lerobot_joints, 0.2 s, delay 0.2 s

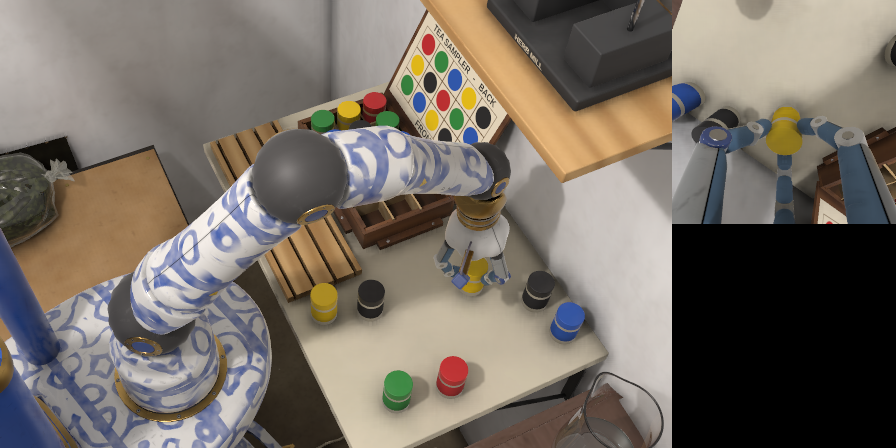R joints 49 29 34 106 -23 44 -92, 511 -181 929, 11 -4 -99, 4 100 -4, 34, tips 0 -24 146, 22 12 146, -22 14 146. Torso joints 520. Base. Camera -131 -556 2054, 39 42 -82, 74 -67 1
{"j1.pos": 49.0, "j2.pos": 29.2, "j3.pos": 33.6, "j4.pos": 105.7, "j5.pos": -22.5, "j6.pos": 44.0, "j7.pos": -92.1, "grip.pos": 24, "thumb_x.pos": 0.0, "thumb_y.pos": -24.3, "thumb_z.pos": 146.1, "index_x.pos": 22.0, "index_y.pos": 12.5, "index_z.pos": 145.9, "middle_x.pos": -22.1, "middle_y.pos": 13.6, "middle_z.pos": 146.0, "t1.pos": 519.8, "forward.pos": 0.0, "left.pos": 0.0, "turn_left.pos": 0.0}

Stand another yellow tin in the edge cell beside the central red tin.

{"j1.pos": 46.1, "j2.pos": 22.1, "j3.pos": 36.8, "j4.pos": 106.3, "j5.pos": -18.2, "j6.pos": 49.7, "j7.pos": -88.8, "grip.pos": 14, "thumb_x.pos": 0.0, "thumb_y.pos": -8.4, "thumb_z.pos": 139.1, "index_x.pos": 2.0, "index_y.pos": 1.2, "index_z.pos": 135.8, "middle_x.pos": -2.2, "middle_y.pos": 0.4, "middle_z.pos": 135.9, "t1.pos": 519.7, "forward.pos": 0.1, "left.pos": 0.1, "turn_left.pos": 0.0}
